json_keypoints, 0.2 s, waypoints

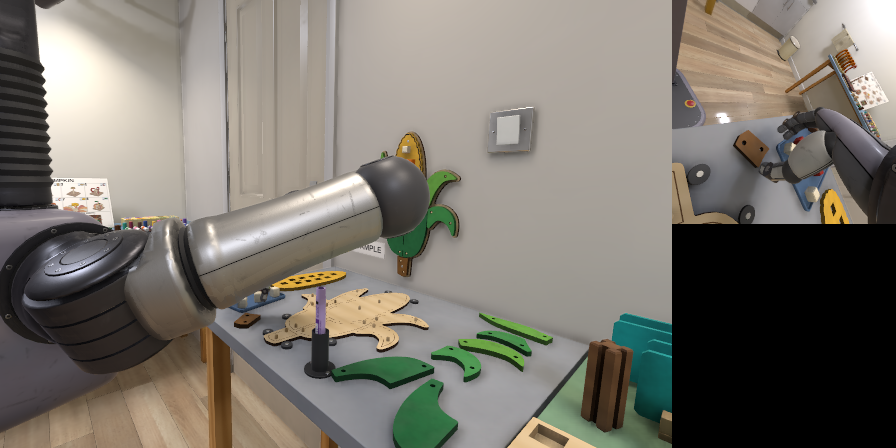R 393 11 54, 0 0 -100, -27 96 0, 47, tips 13 10 104, 20 69 105, 5 69 105, -8 34 56. Base. Camera -74 -477 286, 84 52 -13, 53 -85 2
{"arm": {"points": [393.1, 10.5, 174.4, 401.9, -21.4, 54.3, 383.8, 42.6, 54.4], "thumb": [12.6, 9.8, 104.1], "index": [19.8, 69.0, 105.0], "middle": [5.4, 69.0, 105.0], "ring": [-8.3, 33.8, 55.9]}, "base": [0.0, 0.0, 0.000]}

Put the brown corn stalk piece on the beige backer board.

{"arm": {"points": [391.5, 9.8, 156.8, 401.0, -22.1, 36.8, 381.5, 41.6, 36.8], "thumb": [12.8, 9.6, 104.1], "index": [19.8, 69.1, 105.0], "middle": [5.4, 68.9, 105.6], "ring": [-8.3, 33.8, 56.0]}}
